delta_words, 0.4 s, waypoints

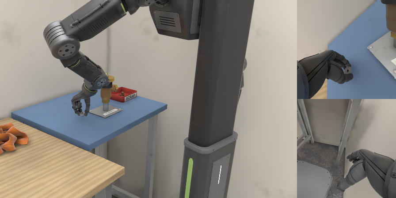R 289 767 1393, -21 93 -30, -57 13 81, 81, tips 13 -10 103, 18 89 104, 3 90 105, -11 90 102, -24 88 86. L -253 542 1282, 6 100 -3, 90 -7 -44, 16, tips 12 -24 104, 21 -53 105, 5 -54 105, -8 -34 50, -18 -33 45. Base. Camera 1402, 2 34 94, 100 -6 0

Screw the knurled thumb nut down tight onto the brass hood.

R away 1 tipaway 0 L right 1 up 17 away 1 cw 1 close 14t502485495i498509497m500507497r500499498l500499499 B500500500
